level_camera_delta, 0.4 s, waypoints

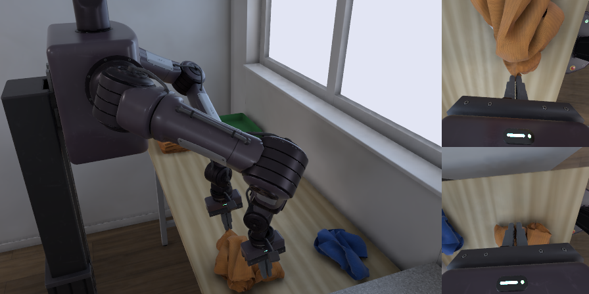R 118 803 797, 13 99 5, -93 14 -34, 5. L 14 804 1008, 14 99 5, -95 14 -26, 2. Base. Camera 892, -1 45 89, 100 1 0

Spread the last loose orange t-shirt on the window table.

R520440510506500485501 L520440540505495485498 B500500500
